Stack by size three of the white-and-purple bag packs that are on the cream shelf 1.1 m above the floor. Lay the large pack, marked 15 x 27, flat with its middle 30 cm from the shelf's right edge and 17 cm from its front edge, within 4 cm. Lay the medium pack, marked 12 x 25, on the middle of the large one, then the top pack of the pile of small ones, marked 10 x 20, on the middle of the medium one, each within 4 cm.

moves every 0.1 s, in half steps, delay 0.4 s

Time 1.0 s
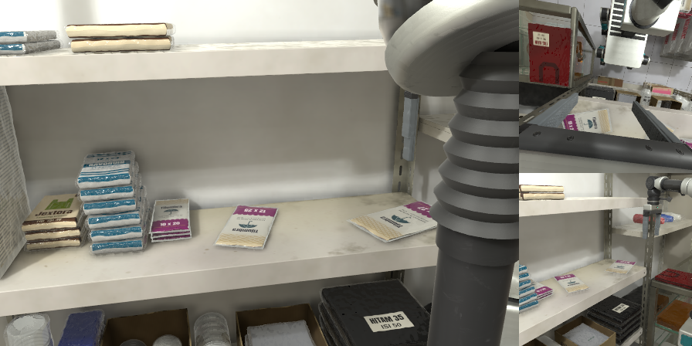C519 R589564457500600500401500483128e574510372

hold
R500518508504504499500
R502544523512510500500
R504578544521516498500
R504604562529522498500
R503618576535526499500
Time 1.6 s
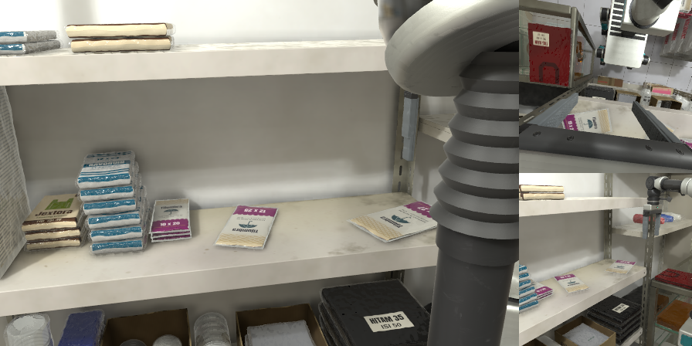C519 R589564457500600500401500483128e574510372

R503622586539530498500
R504616591541530498500
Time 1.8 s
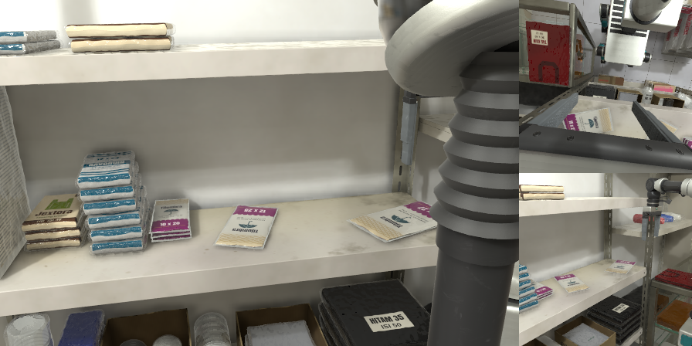C519 R589568459500600503401501486128e574510372

R504610595543530498487
R502602600541528498500
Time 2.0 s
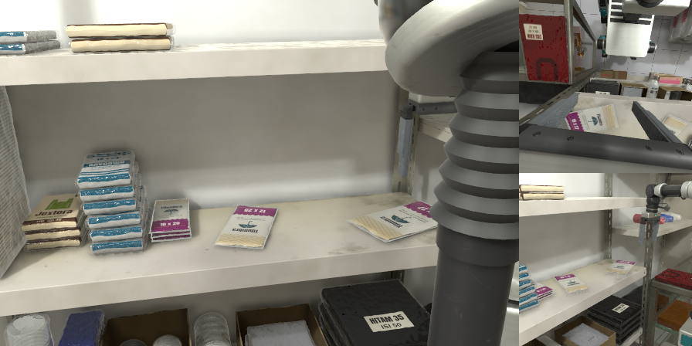C519 R589576464501599511400502492128e574510370

R501594606535526497472
R499586616529520498500
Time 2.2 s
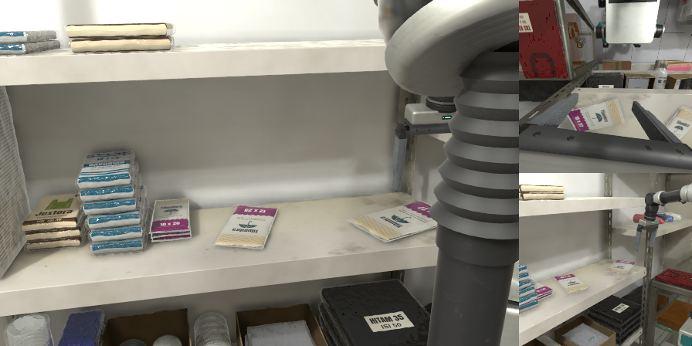C519 R590586471503598521400503500128e573510370

R497580626523516498491
R495568636518512500500
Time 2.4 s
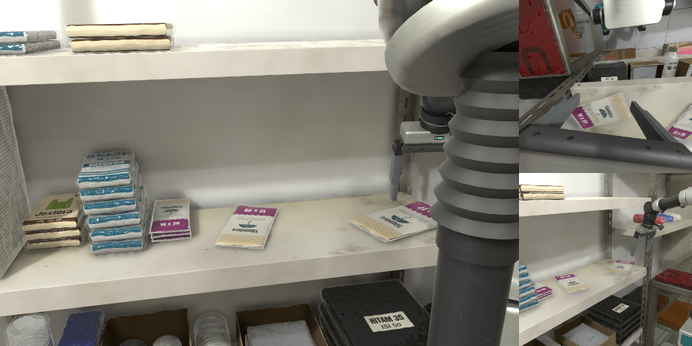C519 R590594478506595531400503509115e573510371

R494556644516510499500
R494540633515508499500
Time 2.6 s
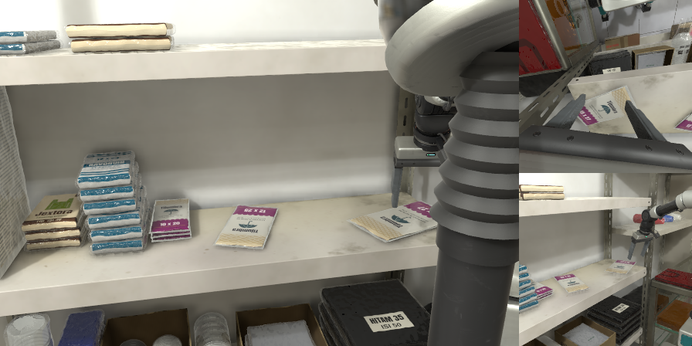C519 R590602487509592539401503516092e574510374

R496524613513508498500
R496512579
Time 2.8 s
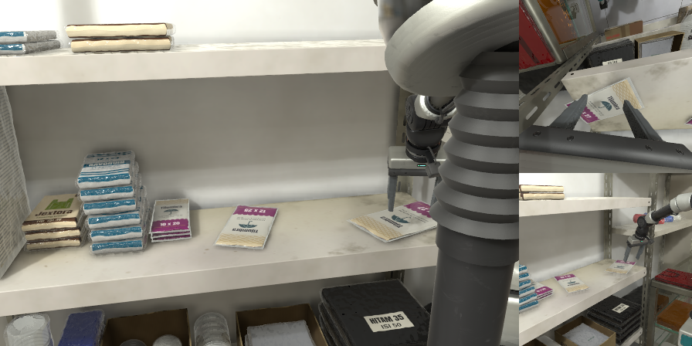C519 R590608496511589544402502521085e576512381

R498504549
hold
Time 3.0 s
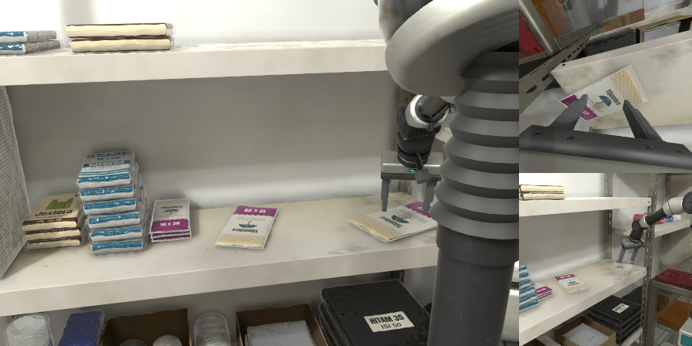C519 R590612507512588546403501523085e577515391

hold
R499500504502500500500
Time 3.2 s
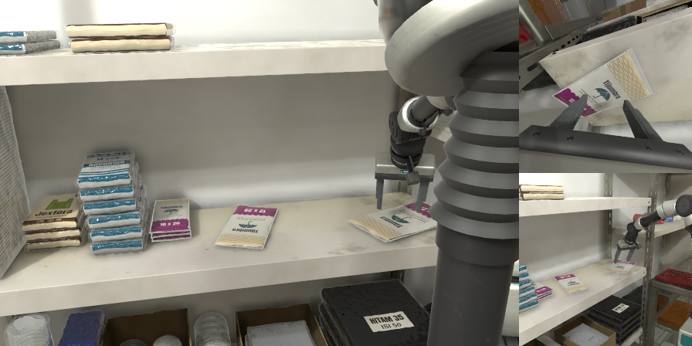C519 R589614516513586549403501525085e577519399

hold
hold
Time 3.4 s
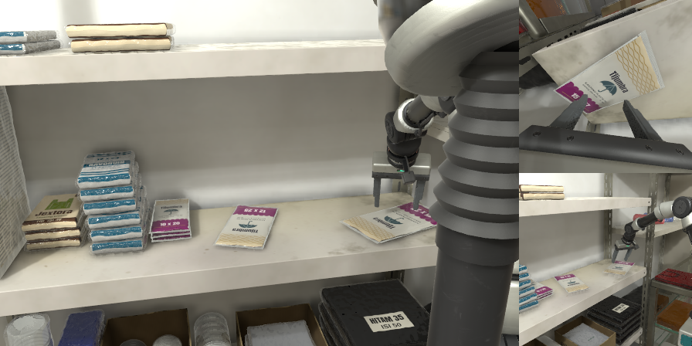C519 R589615520514586549403501526085e576521402

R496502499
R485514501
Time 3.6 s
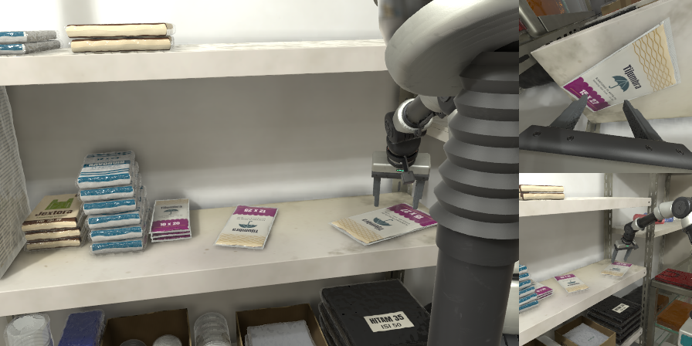C519 R589615520514586550403500526085e576521403

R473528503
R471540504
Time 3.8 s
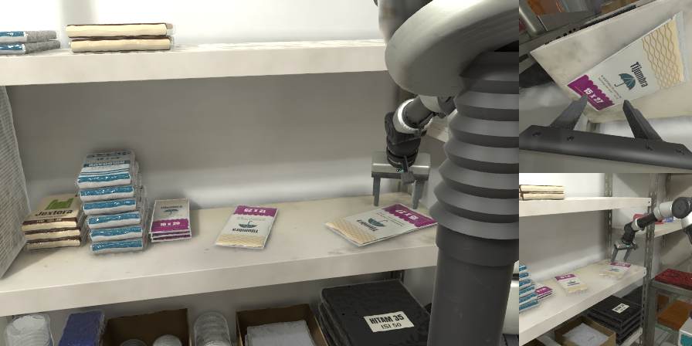C519 R589615520514585550403500526085e576521403

R475544503
R485542501
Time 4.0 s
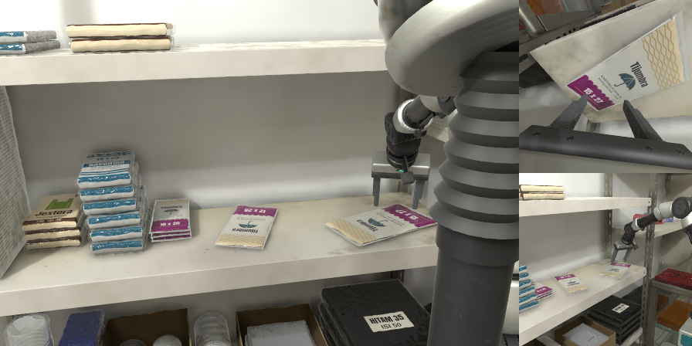C519 R589615520514585550403500526085e576521403

R492538500
R496528501
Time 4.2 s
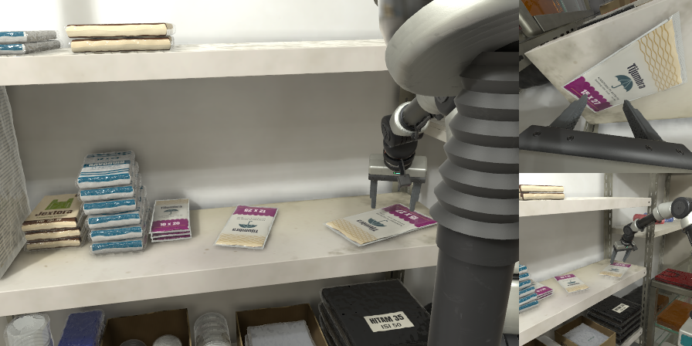C519 R587617521514585550403500526085e576521404

R498516500
hold
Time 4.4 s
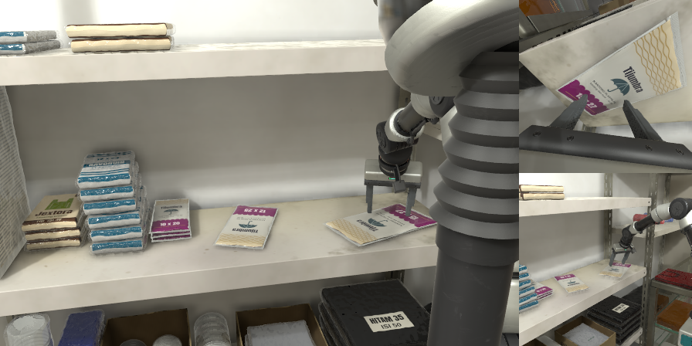C519 R585620521514585550403500526085e575522405

hold
hold
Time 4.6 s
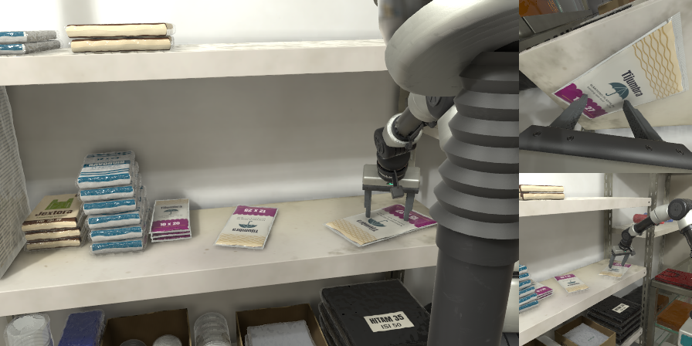C519 R584623521514585550403500526085e574523406

hold
R489506502500492500500
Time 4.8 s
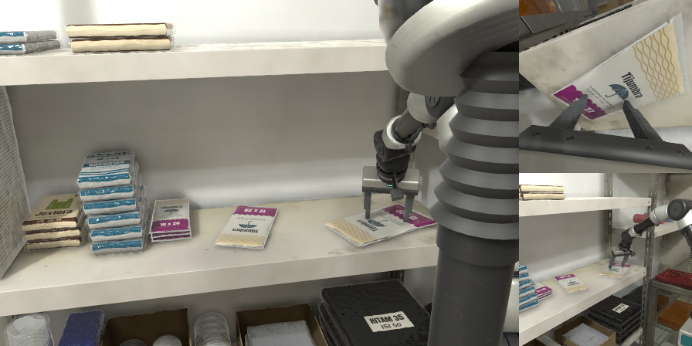C519 R584624521514585551403500526085e574523407

R476506505500482500500
R457504510500470500500
R442506513498460500500
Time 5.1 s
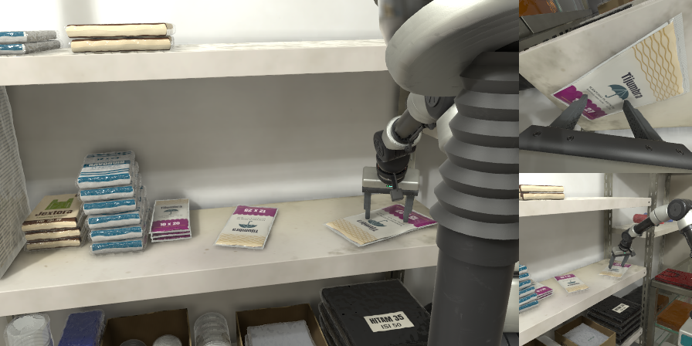C519 R584624521514585551403500526085e574523407

R432506515498454502500
R428506514498452502500
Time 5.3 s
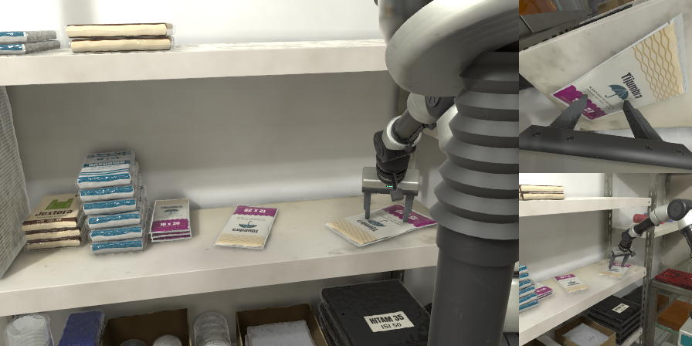C519 R584624521513585551403500525085e574523407

R426506514500450502500
R426504514500450502500
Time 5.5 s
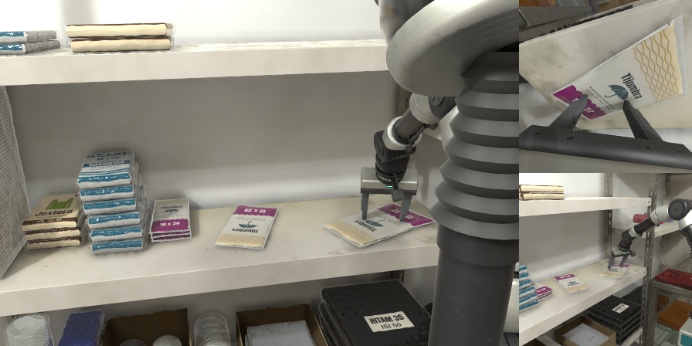C519 R581624522509585552401501517085e575523407

R426504514500448502500
R426504514500448502500
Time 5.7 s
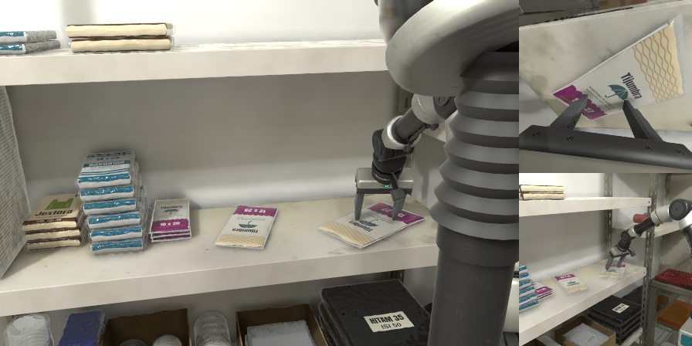C519 R576624523503585552400501505085e577524407

R424504513500450502500
R422504511500450502500e545536531
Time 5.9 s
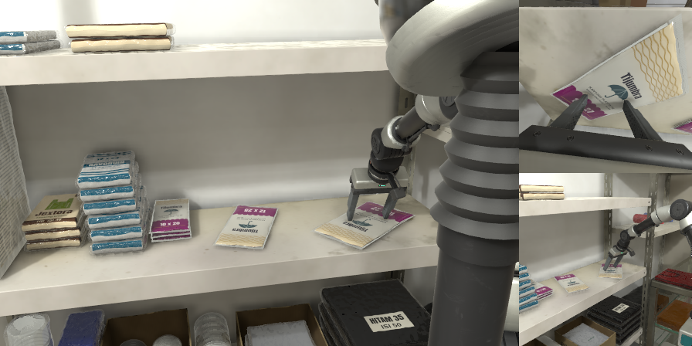C519 R570624524496585552400501492085e580525408

R424504511500452502500
R427504510500454502500
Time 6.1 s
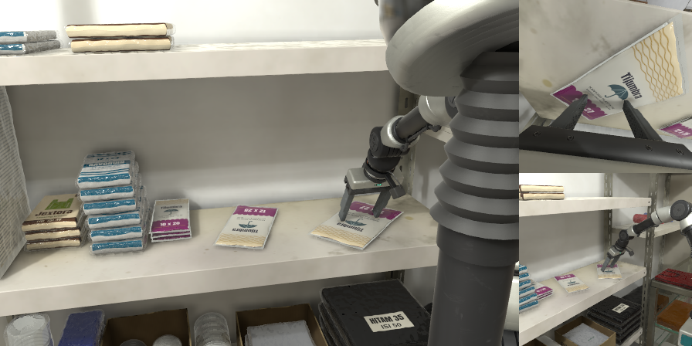C519 R565624525490585551402501479085e583526409

R437502508500460502500
R448504506500468502500
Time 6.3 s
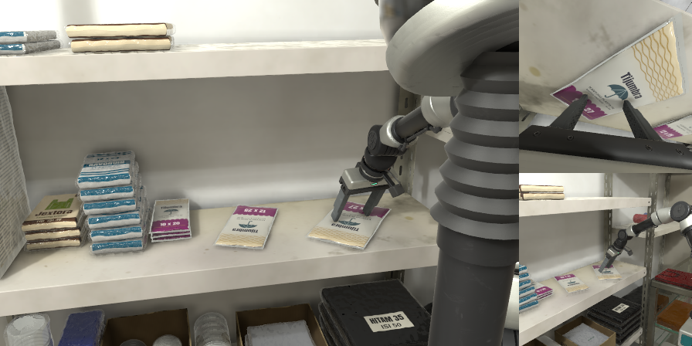C519 R560624526483585549406501466085e586528411

R465504503
R479504502
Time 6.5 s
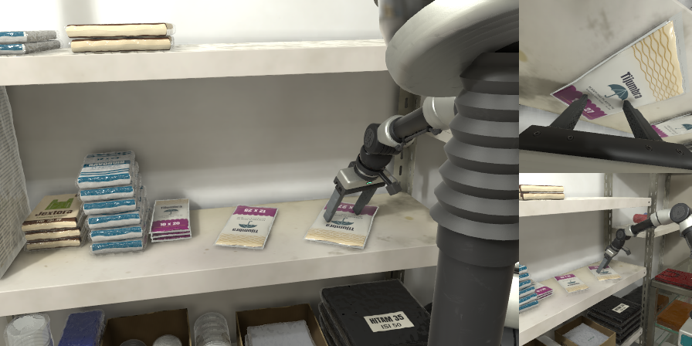C519 R554624527477585547411501454085e589531413

hold
hold
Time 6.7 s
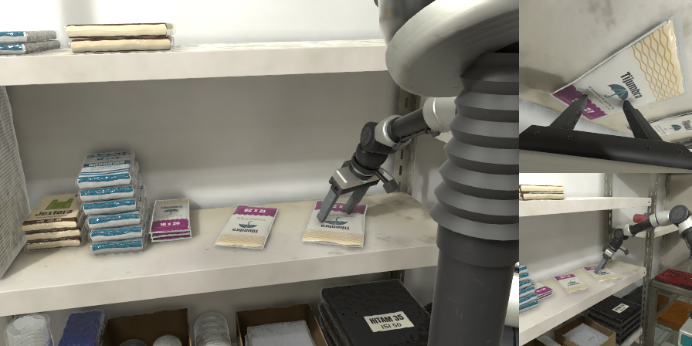C519 R549624527472585544416501445085e591533416

hold
hold
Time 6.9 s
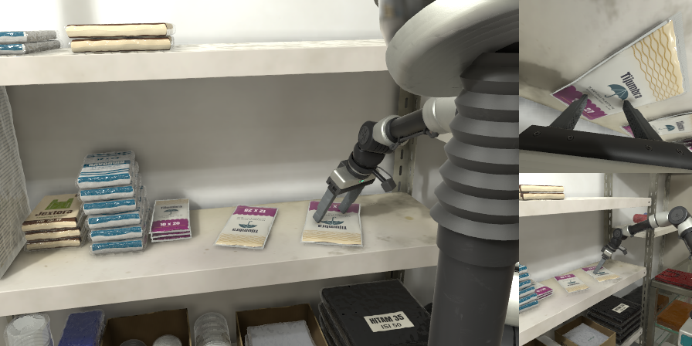C519 R547624528470585542419501441085e592535418

R490478500
R480454498500500500511
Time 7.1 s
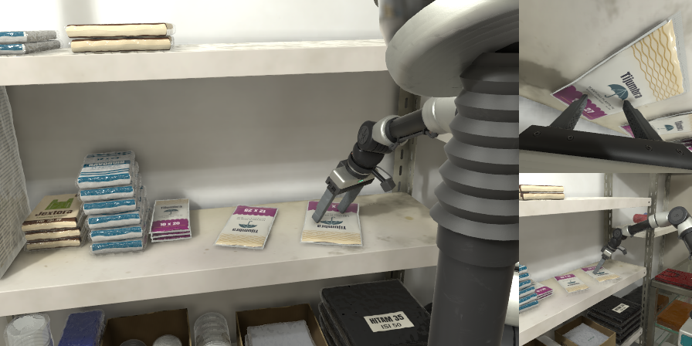C519 R546624528469585542420501440085e592535418

R460442498500512500500
R442450495500526500516
R424468495500540500500
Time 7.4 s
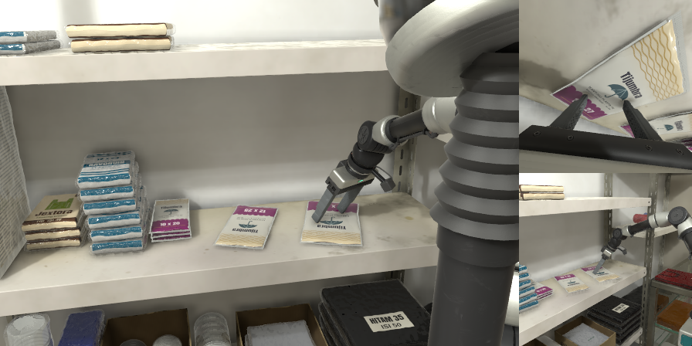C519 R546624528469585542420500440085e592535418

R409482494500546500512
R402490493500548500500
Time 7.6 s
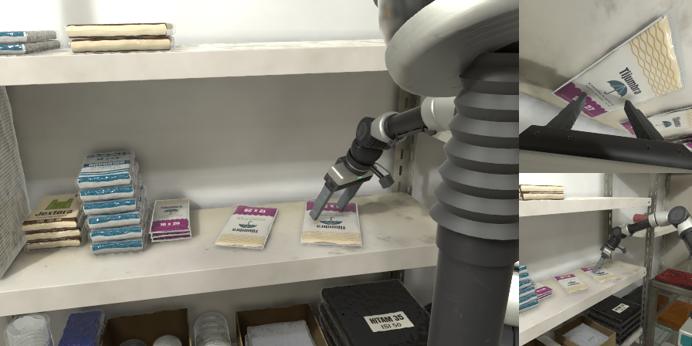C519 R545621528469585542420500440096e592535417

R400490492500548500509
R400490492500546500500
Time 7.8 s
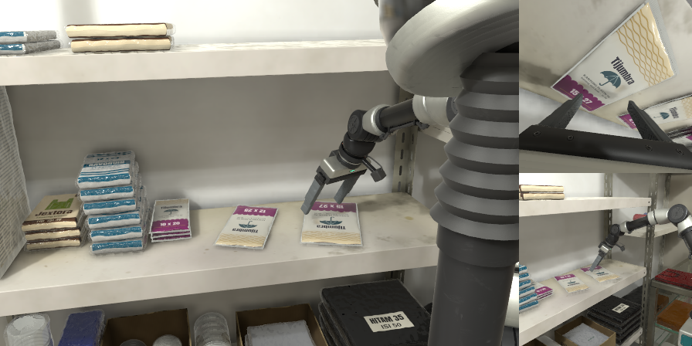C519 R540617527472585544416500446107e588532416

R400492490502546500500
R400492490502548498500
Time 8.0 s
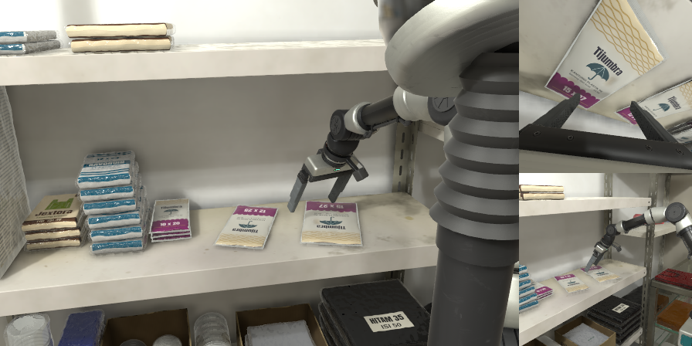C519 R533616527478585547410500457119e580529414

R398494490502548498500
R400494490500548498500
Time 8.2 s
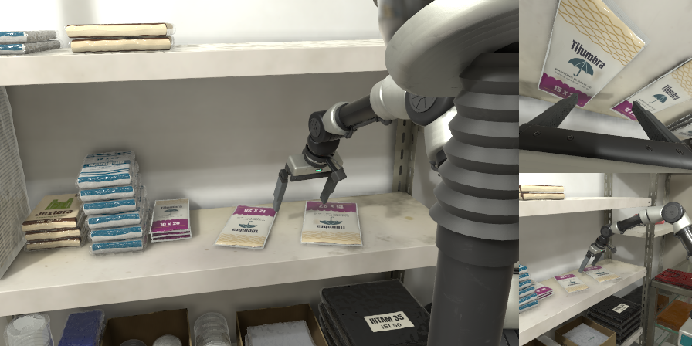C519 R525615526484586549405500469128e571528413

R404494489500546500500
R420494490500538500500
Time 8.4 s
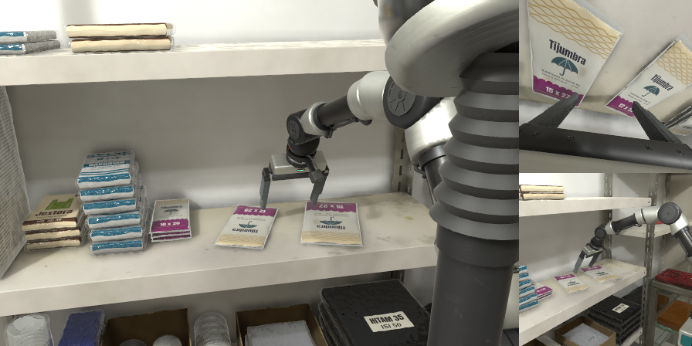C519 R517615525490585551402500481128e562528413

R438496492502528500500
R462498495502518500500
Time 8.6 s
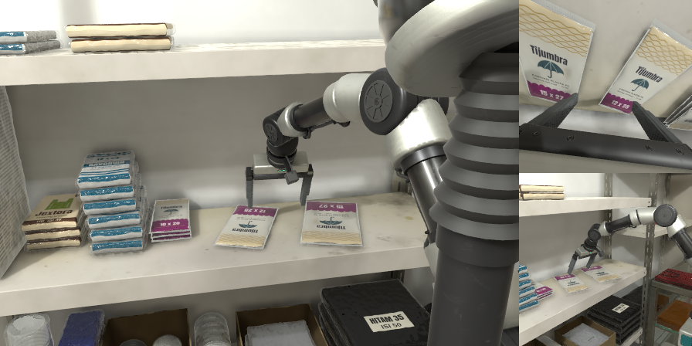C519 R509614524497585552400500494128e553529412

R480500498
hold
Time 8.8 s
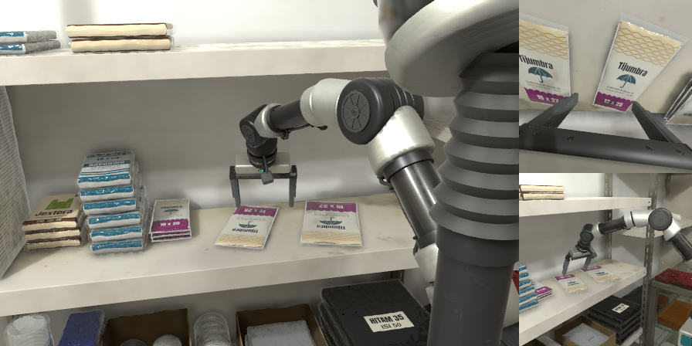C519 R502614523504586552400500507128e545533413

hold
hold
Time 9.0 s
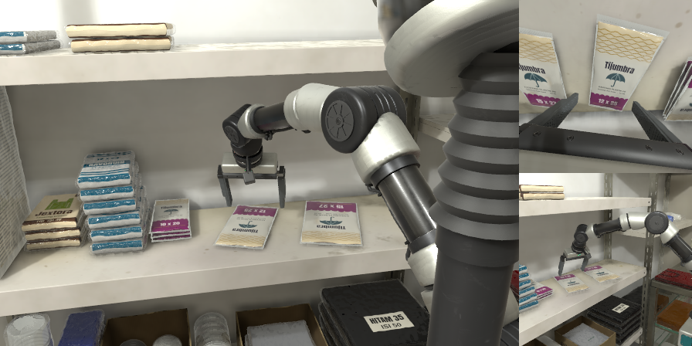C519 R497613523508585551401500515128e540535414

hold
R493520496500502500500
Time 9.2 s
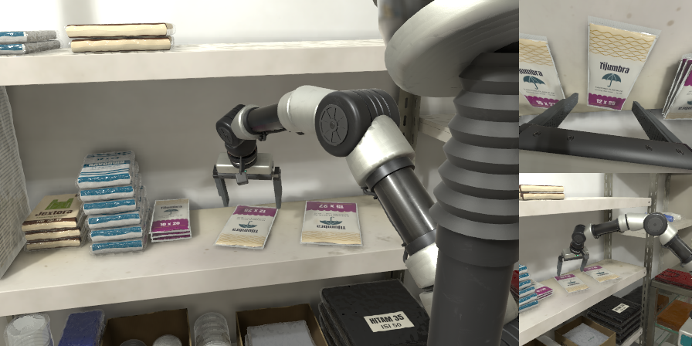C519 R495613522509585552402500517128e537537414

R487540493500504500500
R485556491
R489556494
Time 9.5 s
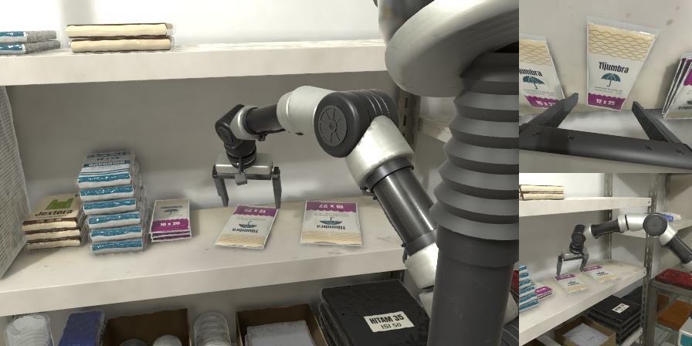C519 R495613523509585552402500517128e537537414

R495550495e494510509
R498544498
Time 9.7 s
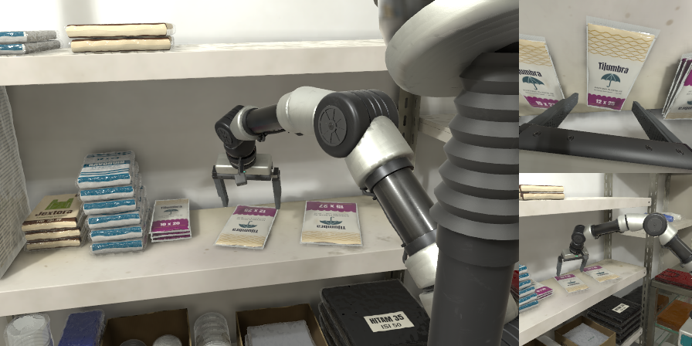C519 R495614522509585552402500518128e537537414

R498532500
hold
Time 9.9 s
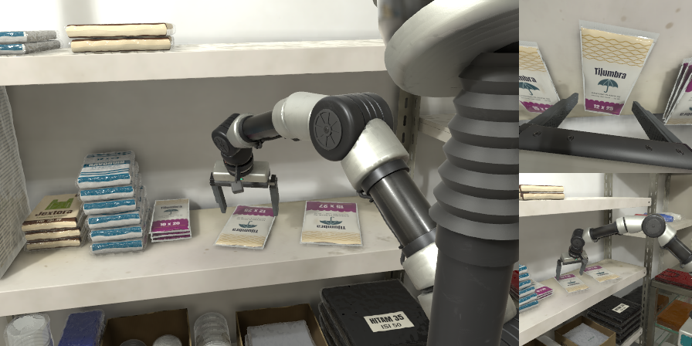C519 R493619522510585551402500519128e535538414

hold
hold
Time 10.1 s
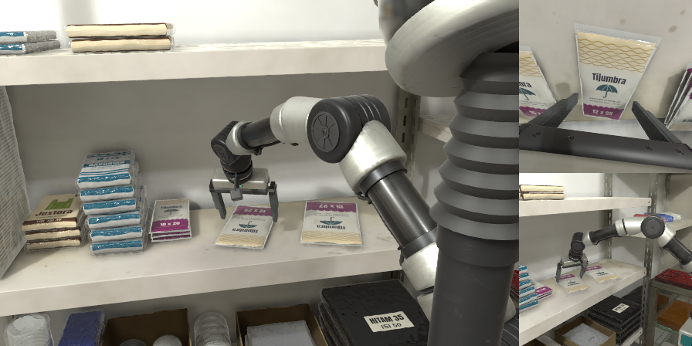C519 R493623521510585551402500519128e534539415

R500502500
R500500500498502500460
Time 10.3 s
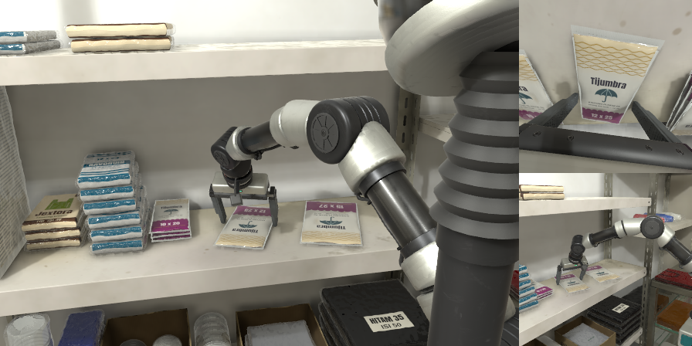C519 R493626521510585551402500519128e534540415

R500500500500502500460
R502500500500500500490
R502500500500500500490
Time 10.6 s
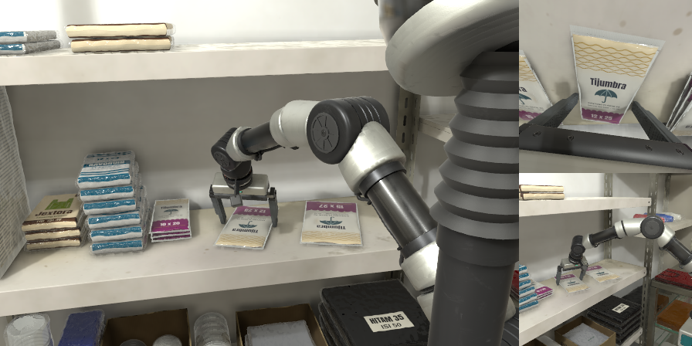C519 R493626521510585552402500519128e534540415

R502500500500500500490
R500500500500500500490
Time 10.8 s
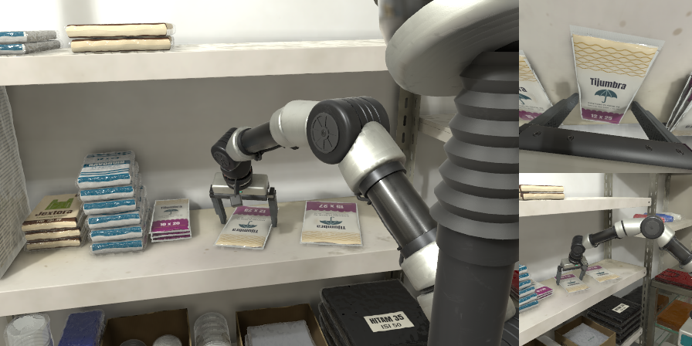C519 R493626521510585551402500519116e534540416

R500500500500500500490
R500500500500500500490
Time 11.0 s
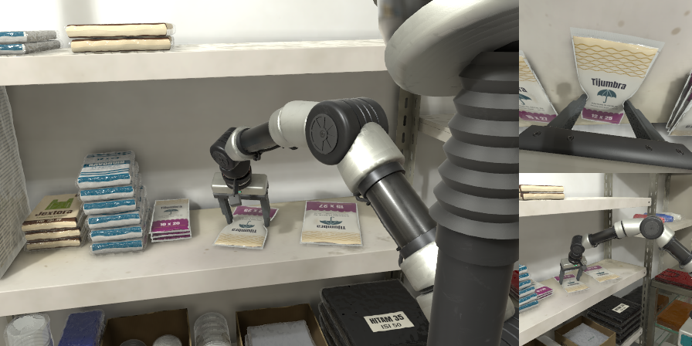C519 R493626521510585551402500520090e534540416

R500500500500500500490
R500500500500500500490
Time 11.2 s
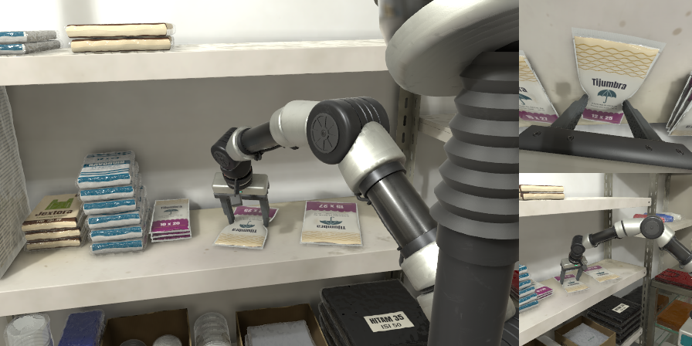C519 R493626521510585551402500520081e534540416

R500500500500500500490
R500500500500500500490
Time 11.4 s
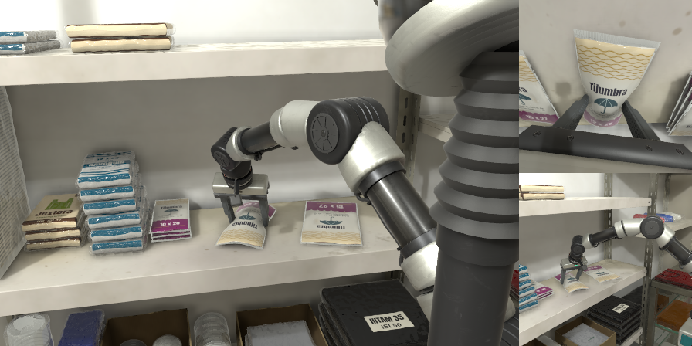C519 R493626521510585551402500520072e534540415

R500500500500500500490
R500500502500500500490
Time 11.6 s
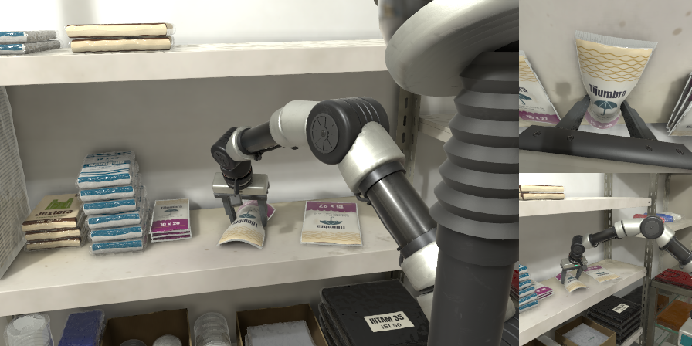C519 R493626521510585551402500520064e534540416

R500500502500500500490
hold
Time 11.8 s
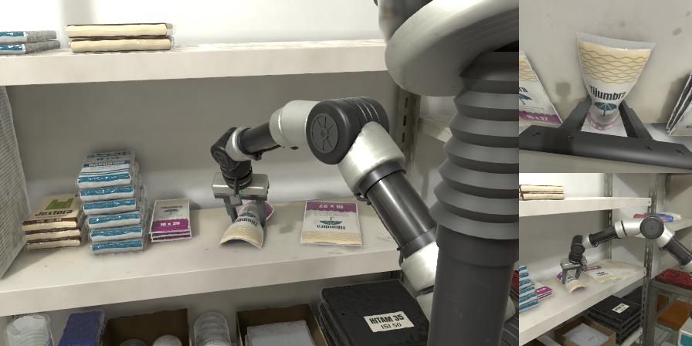C519 R493626521510585551402500520058e534540415

R500500500500500500497
hold
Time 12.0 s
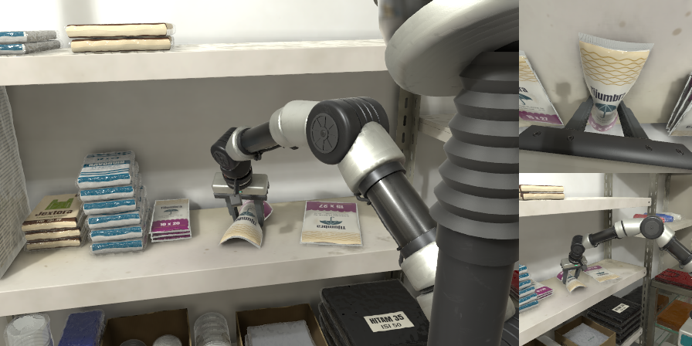C519 R493626521510585551402500520049e534540416

hold
hold
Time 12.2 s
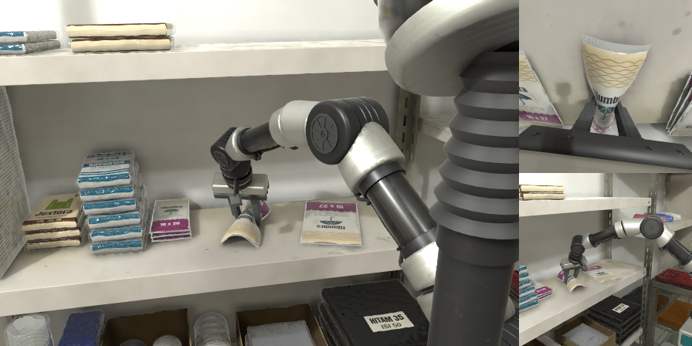C519 R493626521510585551402500520040e534540416

hold
R500500500
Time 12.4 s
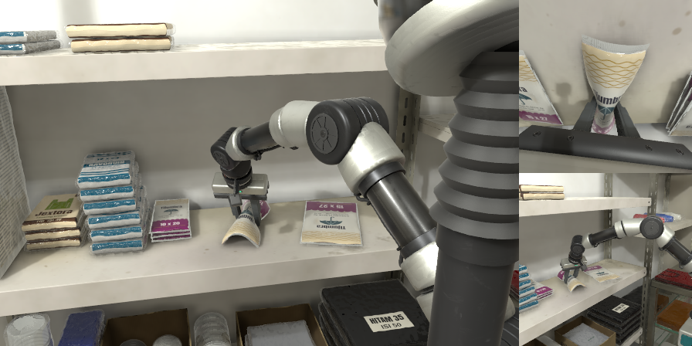C519 R493626521510585551402500520038e534540416

R500498500
R500482500
R500458500
R500436500
R500424500
